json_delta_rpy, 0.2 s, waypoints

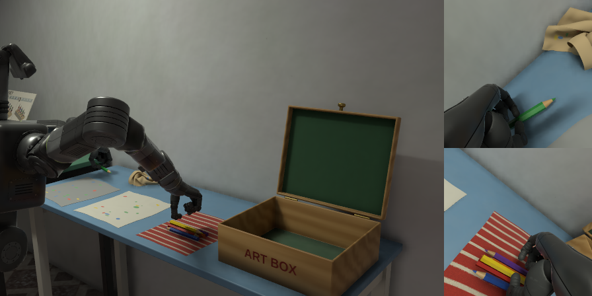R 336 -471 48, 0 0 -100, 97 -23 0, 13, tips 17 27 107, 18 67 108, 6 44 74, -10 41 66, -21 39 59. L 635 181 35, 0 0 -100, -97 26 -1, 2, tips 18 -34 107, 19 -56 108, 6 -44 64, -10 -42 57, -22 -41 52. Base. Camera -765 -1268 615, 83 50 -25, 51 -86 -1

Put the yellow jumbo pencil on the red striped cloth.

{"right": {"position": {"x": 0.1, "y": -0.2, "z": 2.3}, "rotation": {"roll": 0.1, "pitch": 0.0, "yaw": 0.0}, "thumb": {"thumb_x": 0.0, "thumb_y": 0.1, "thumb_z": 0.0}, "middle": {"middle_x": 0.0, "middle_y": 0.1, "middle_z": 0.2}, "ring": {"ring_x": -0.1, "ring_y": 0.0, "ring_z": 0.1}, "little": {"little_x": 0.2, "little_y": 0.0, "little_z": -0.1}}, "left": {"position": {"x": 0.2, "y": -0.2, "z": -0.1}, "grip": 0.00, "thumb": {"thumb_x": 0.1, "thumb_y": -3.9, "thumb_z": -2.0}, "index": {"index_x": 1.4, "index_y": 4.9, "index_z": -3.1}, "middle": {"middle_x": 0.0, "middle_y": -0.1, "middle_z": 0.0}, "ring": {"ring_x": -0.3, "ring_y": 0.6, "ring_z": 0.6}, "little": {"little_x": 0.6, "little_y": 0.8, "little_z": 0.7}}}
